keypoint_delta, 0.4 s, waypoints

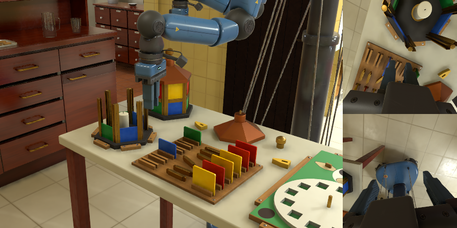R 40 321 1689, 0 100 0, 31 0 95, 94. L -54 390 1037, -1 100 1, 43 0 90, 20. Base. Camera 526, 0 38 93, 100 -1 0

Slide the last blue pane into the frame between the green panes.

R500500500 L547580440510499493491499505 B500500500
